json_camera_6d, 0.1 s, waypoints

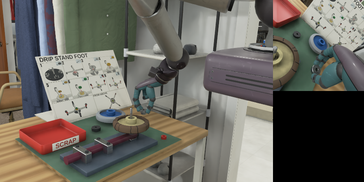R 27 66 1050, -6 96 29, -78 -22 58, 22, tips 15 27 124, 23 63 125, 7 64 125, -11 43 56, -22 42 51. Camera 447, 3 -96 -26
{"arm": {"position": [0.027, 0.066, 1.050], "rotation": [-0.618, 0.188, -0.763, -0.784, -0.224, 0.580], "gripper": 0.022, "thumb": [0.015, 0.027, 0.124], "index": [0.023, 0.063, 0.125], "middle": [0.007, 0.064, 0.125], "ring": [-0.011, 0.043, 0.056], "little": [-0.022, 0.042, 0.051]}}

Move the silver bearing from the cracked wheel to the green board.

{"arm": {"position": [0.025, 0.127, 1.067], "rotation": [-0.629, 0.192, -0.753, -0.775, -0.227, 0.589], "gripper": 0.007, "thumb": [0.015, 0.040, 0.121], "index": [0.022, 0.057, 0.123], "middle": [0.006, 0.058, 0.123], "ring": [-0.011, 0.043, 0.055], "little": [-0.021, 0.042, 0.051]}}
